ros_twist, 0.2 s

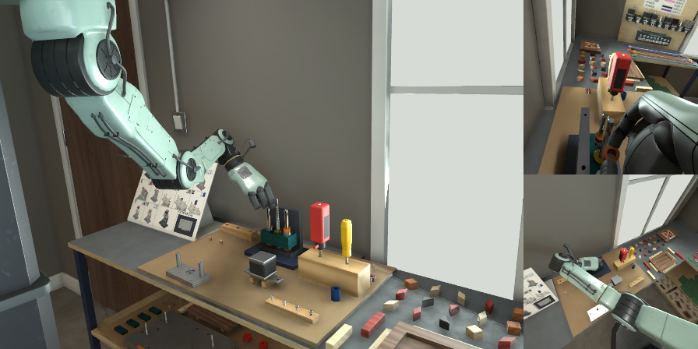R 694 197 172, 37 -10 -92, -31 -95 -2, 7, tips 22 37 129, 24 72 131, 8 53 81, -13 50 72. Base. Camera -233 -786 641, 66 71 -26, 72 -69 -6

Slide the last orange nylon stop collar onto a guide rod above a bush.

twist: {linear: {x: 0.001, y: 0.001, z: -0.051}, angular: {x: 0.00, y: 0.00, z: 0.00}}
gripper: {position: 0.004}
thumb: {thumb_x: 0.000, thumb_y: 0.000, thumb_z: 0.000}
index: {index_x: 0.000, index_y: 0.000, index_z: 0.000}
middle: {middle_x: 0.000, middle_y: 0.000, middle_z: 0.000}
ring: {ring_x: 0.000, ring_y: 0.000, ring_z: 0.000}
cmd_vel: {linear: {x: 0.000, y: 0.000}, angular: {z: 0.00}}
